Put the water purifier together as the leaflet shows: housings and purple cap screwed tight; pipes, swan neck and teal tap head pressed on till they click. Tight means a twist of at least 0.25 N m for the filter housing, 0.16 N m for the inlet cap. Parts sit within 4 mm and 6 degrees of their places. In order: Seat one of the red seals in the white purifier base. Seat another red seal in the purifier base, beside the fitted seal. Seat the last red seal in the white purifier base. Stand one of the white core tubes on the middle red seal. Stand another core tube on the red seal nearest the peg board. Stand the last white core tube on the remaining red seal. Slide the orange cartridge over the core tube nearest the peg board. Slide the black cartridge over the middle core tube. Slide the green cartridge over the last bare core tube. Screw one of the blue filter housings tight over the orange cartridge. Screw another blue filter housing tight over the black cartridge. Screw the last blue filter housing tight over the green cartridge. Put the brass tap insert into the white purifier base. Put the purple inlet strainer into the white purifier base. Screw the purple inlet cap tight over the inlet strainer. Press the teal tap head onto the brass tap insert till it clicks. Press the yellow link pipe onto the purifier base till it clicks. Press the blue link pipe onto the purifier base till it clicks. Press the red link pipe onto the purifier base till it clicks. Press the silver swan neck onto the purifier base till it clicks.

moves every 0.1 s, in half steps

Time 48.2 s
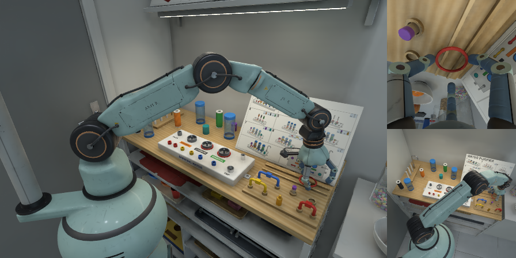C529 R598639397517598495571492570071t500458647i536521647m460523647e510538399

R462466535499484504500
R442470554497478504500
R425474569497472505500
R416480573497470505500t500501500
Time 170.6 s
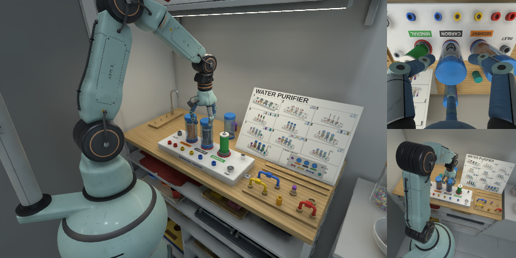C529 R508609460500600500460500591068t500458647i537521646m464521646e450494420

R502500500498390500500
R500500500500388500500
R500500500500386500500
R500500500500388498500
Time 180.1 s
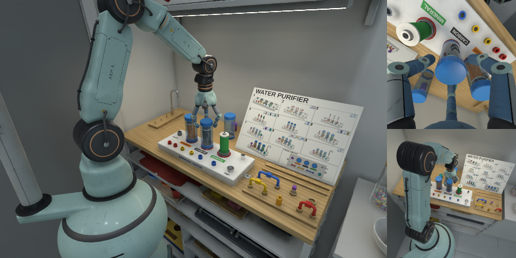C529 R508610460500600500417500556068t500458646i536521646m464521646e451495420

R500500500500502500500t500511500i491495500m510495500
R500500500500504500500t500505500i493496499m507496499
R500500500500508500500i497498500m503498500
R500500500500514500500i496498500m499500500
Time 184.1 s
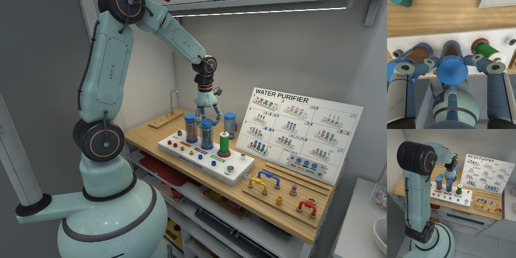C529 R508610461500600500524500403051t500467646i530515646m472520646e451495420

Ri467491486
hold
Rt500511497i482493494m513489495
R498498500t500501500i498499500m501499500
R498492500t500498500i502501500m499501500
R498482500t500496500i503502500m497502500
R502468502500490500500t500491500i506505500m492503500
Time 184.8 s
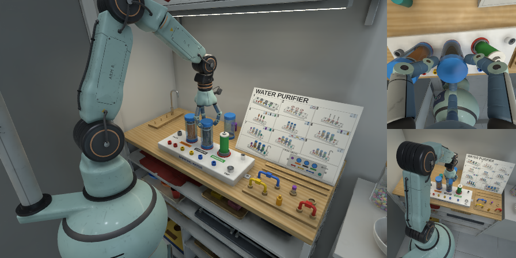C529 R508608461500600500524500403057t500465646i534517647m471521646e450494420

R507460507500470500500t500481500i516512499m481508500
R513464515500446500500t500484500i513510499m484506500
R522474523500426500500i509507500m489504500
R527484528500414500500
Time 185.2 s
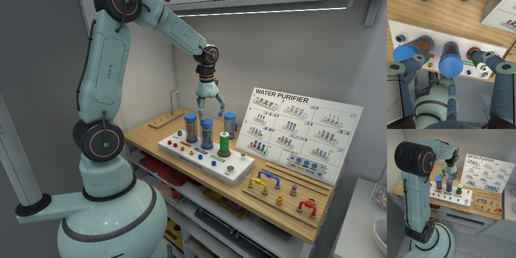C529 R511601464500600500558500419090t500447646i546526646m454527647e450494419

R527492528500410500500m499500500
R527498528500408500500i499500500
R527504528500406498500
R527506530500406498500
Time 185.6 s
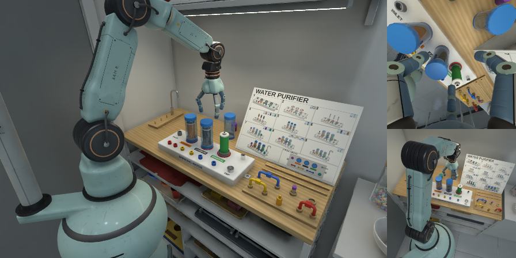C529 R517600470500600500597500476092t500447646i547527647m454527647e455497423

R527508528500408498500
R527508528500408500500
R525508527500410500500
R525510527500408498500
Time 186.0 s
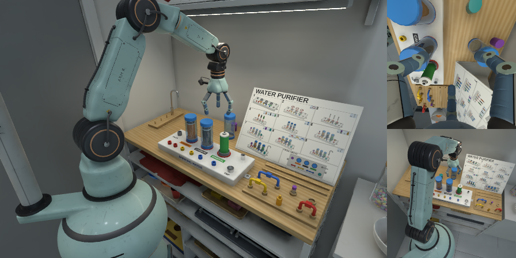C529 R523602476499600500590501544091t500447646i546527647m454527647e461502428

R525512527500410498500
R529512530500408498500
R530512533500408498500
R530514533500412498500
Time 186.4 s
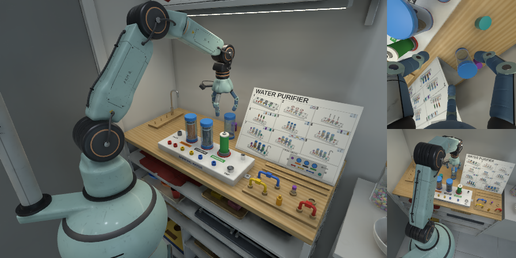C529 R529604483500600500541500591091t500447646i546527647m454527647e466507433

R532516535500412498500
R532516535500420498500
R532516535500438498500
R527516530500454500500
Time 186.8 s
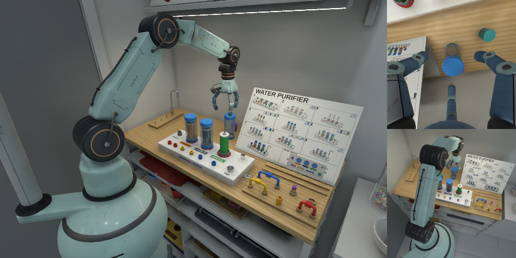C529 R536608491500600500483500599091t500447646i546527647m454527647e473515438

R520512520500472500500
R512506513500488498500
R505502505500496498500
hold
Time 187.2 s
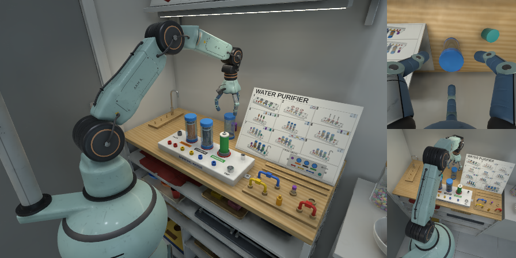C529 R539610494500600500470500595091t500447646i546527647m454527647e475520441

hold
R500508500t500505500i496497500m504497500
R502516502
R502526502t500505500i496497500m504497500
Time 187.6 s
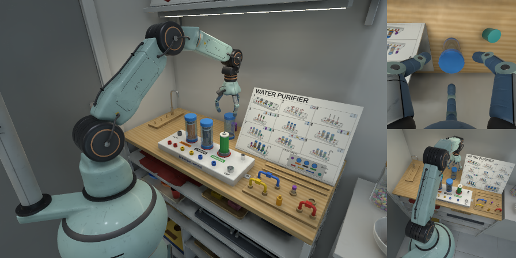C529 R539612494500600500470500595084t500451646i544525647m456525647e476520441

R502530502500498500500t500505500i496498500m504497500
R500528500t500505500i496498500m504498500
R500526500t500505500i496498500m504498500
R500520500t500505500i496497500m504498500
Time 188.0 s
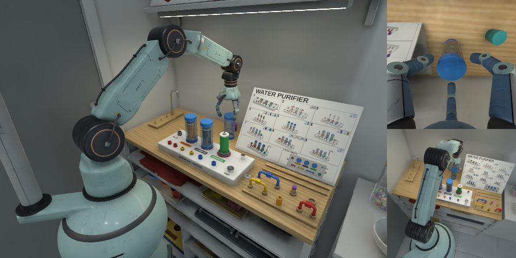C529 R539618494500600500469500595074t500456646i539523647m460523647e477522442

R500514500t500505500i496497500m504498500
Rt500504500i496497500m504497500
Rt500504500i495498500m504497500
R500500500t500504500i495498500m504497500
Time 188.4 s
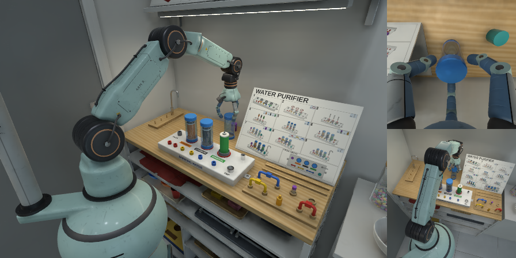C529 R539619494500600500469500595063t500461646i535520647m465520647e477523442

Rt500504500i495498500m505498500
Rt500504500i495497500m505498500
Rt500504500i495497500m505498500
Rt500501500i495497500m504497500
R500498500t500503499i495497498m505497498
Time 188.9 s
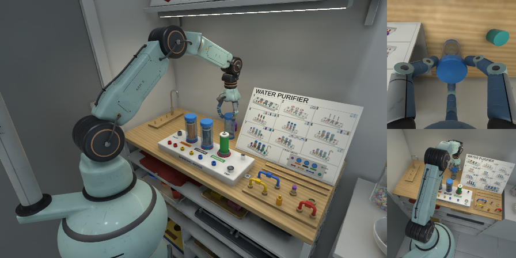C529 R539619494500600500469500595055t500465647i530518647m469518647e477523442

R500486500t500512496i485491494m515491494
R499472494t500521493i475486489m525486489
R495450476t500523492i473484487m527485488
R488430457
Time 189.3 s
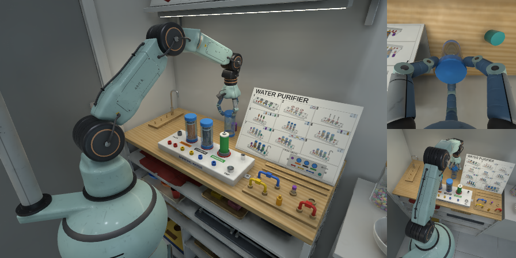C529 R539613492500600500469500595051t500466646i528516646m471518646e476519440

R480416435i475486488m526483488
R478412416i477487489m525480487
R476412407i477488490m525479487
R474416407
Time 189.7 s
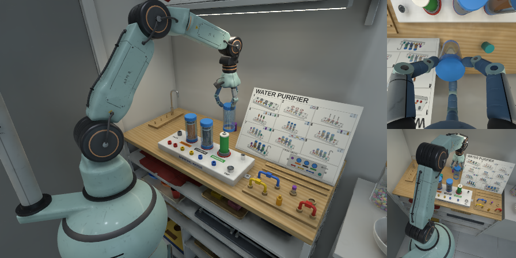C529 R534595475500600501469499595050t500466646i527515645m472520646e466504427

R473424403i477489490m524478487
R473436399
R474462405
R476484416m524478487
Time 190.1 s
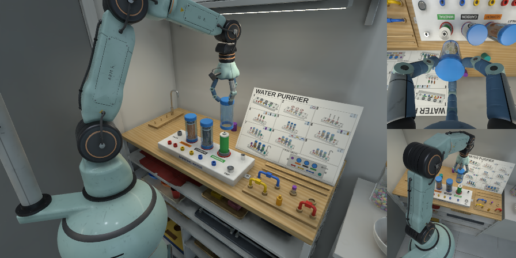C529 R528581454500600501469499595050t500466646i526515645m471519646e454494415

R483498442
R493504466m524477487
R497504485
R499502496
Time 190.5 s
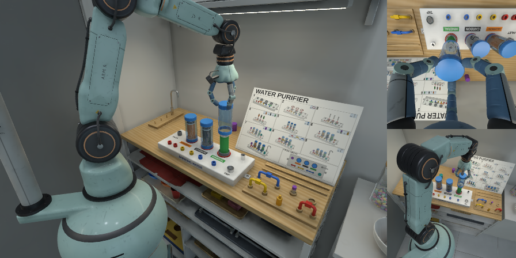C529 R526581445500600501469499595050t500465646i525515645m469518646e450491411

R500500500498500500500i480489491
hold
hold
R498506502m524477486
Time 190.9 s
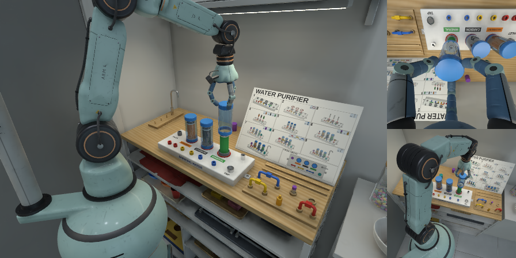C529 R526581445500600500469500595050t500465646i525515645m469518646e450491411

R496514501
R498530502
R500544502t500523491i482488491
R502556500
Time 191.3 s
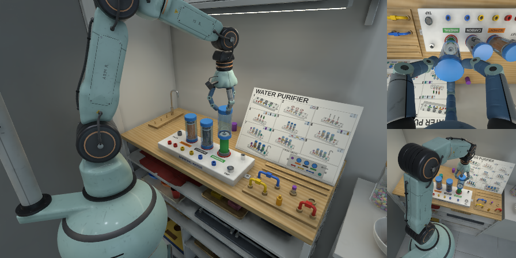C529 R525588445500600500469500595050t500465646i524516645m468517646e451492412

R502562500i483488492
R500556500
R500542500i484489492
R500526500
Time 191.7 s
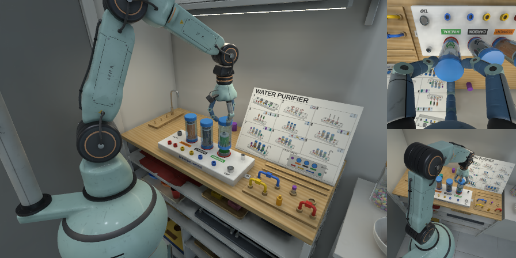C529 R525600445500600500469500595050t500465646i524515645m468517646e456494414

R500514500
Rt499523491i485489493m526478486
hold
hold
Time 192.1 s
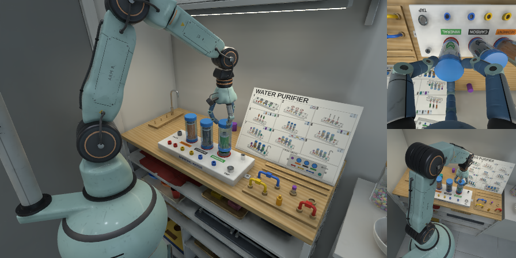C529 R525601445500600500469500595050t500465646i524515645m468517646e456495415

R498506498t499524491i486489494
R496512497
R498516500
R500518500
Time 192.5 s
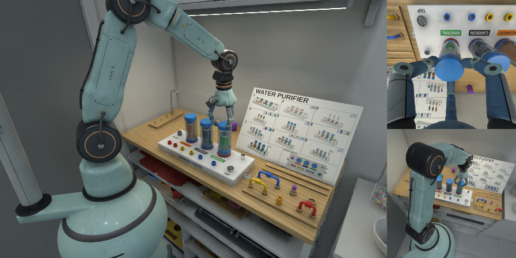C529 R525604445500600500469500595050t500465646i524515645m468517646e457495415

R500518500
R500514500t499524491i487489494
R502514498
R502516498
hold
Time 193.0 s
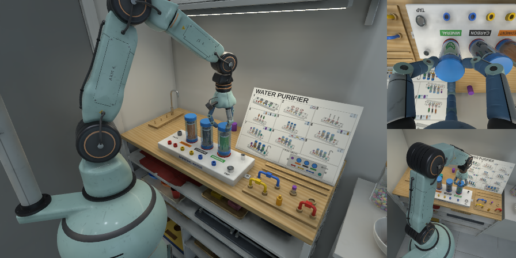C529 R525606445500600500469500595050t500466646i525515645m469518646e458495416

Rt500522492i478486488m528484487
hold
hold
R500504500
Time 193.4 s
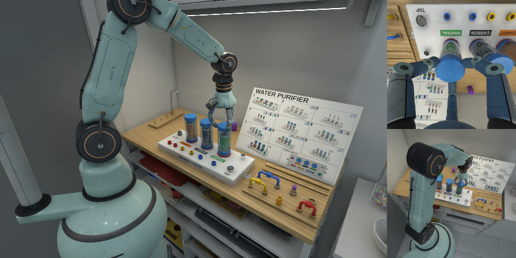C529 R525606445501600500469500595050t500466646i525516645m470520646e458495416

R500494500
R500486500
R500482500
R500482500
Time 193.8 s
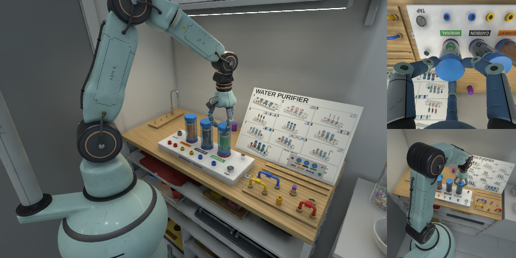C529 R525605445500600500469500595050t500466646i526515645m470520646e457495415

hold
hold
hold
hold
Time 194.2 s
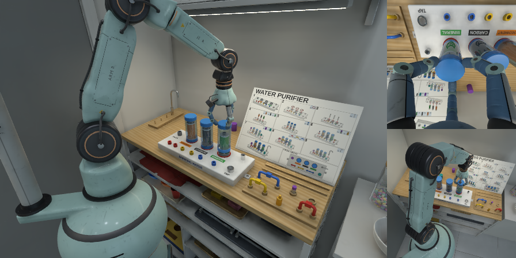C529 R525603445500600500469500595050t500466646i525515645m470520646e456495415

hold
R500508500
R502518500
R502518502
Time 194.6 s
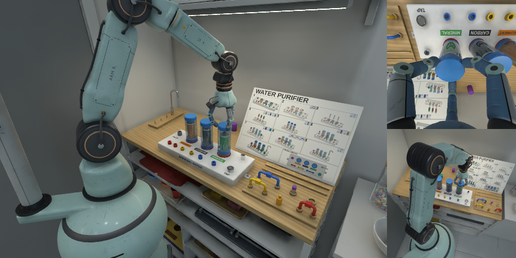C529 R525605445500600500469500595050t500466646i526515645m471520646e458495415

R500514502
R502512500
R502514500
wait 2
R502504502
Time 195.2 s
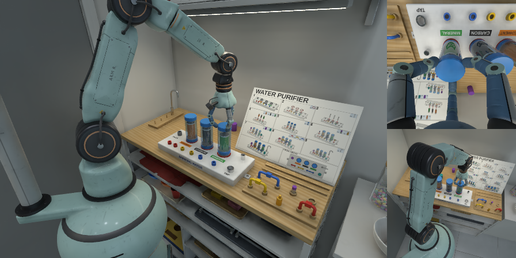C529 R525606445500600500469500595050t500466646i526515645m471520646e458495416

R502494500
R502486500
R500480500
R500480500
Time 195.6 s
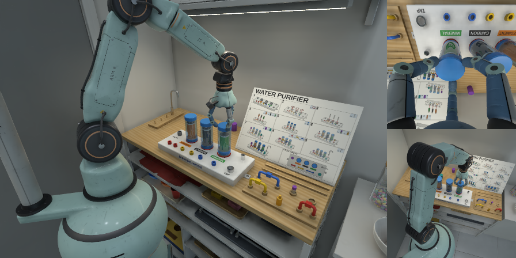C529 R525605445500600500469500595050t500466646i526515645m471520646e457495415

hold
R498492500
hold
hold
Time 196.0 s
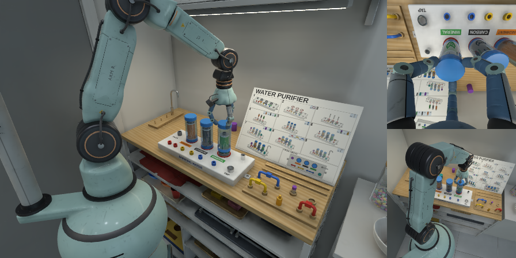C529 R525603445500600500469500595050t500466646i526515645m471520646e457495415

hold
R498510500
R498520498
R500520498
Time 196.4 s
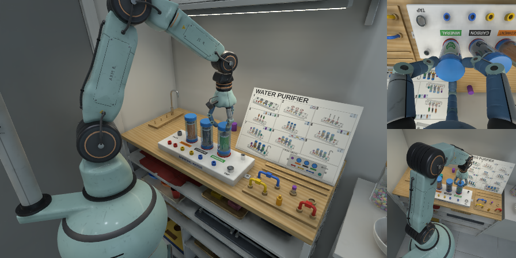C529 R525605445500600500469500595050t500466646i526515645m471520646e457495415

R500514500
R500512500
R500514500
R500514500
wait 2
R500504500
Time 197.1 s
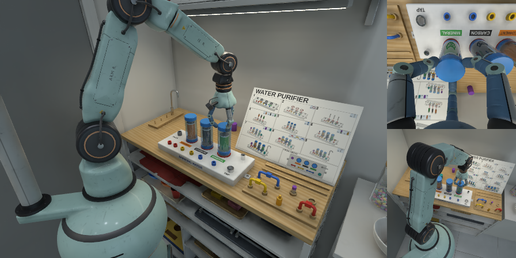C529 R525606445501600500469500595050t500466646i526515645m471520646e458495416

R500494500
R500486500
R500482500
R500482500
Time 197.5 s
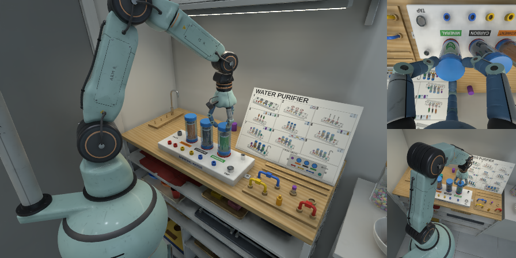C529 R525605445500600500469500595050t500466646i526515645m471520646e457495415

R500482500
hold
hold
hold
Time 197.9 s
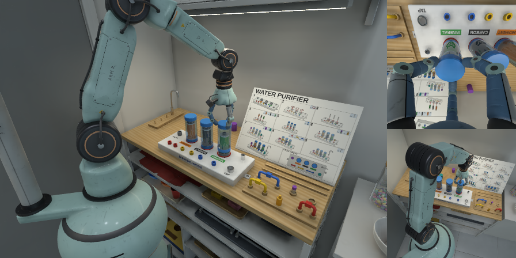C529 R525603445500600500469500595050t500466646i526515645m471520646e457495415

hold
R500510498
R501518496
R500518498
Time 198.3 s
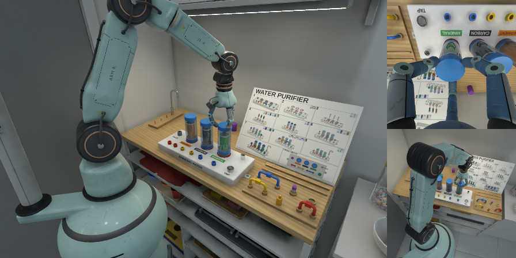C529 R525605445500600500469500595050t500467646i526515645m471521646e458495415

R500514500
R500512498
R502514498
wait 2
R500504498
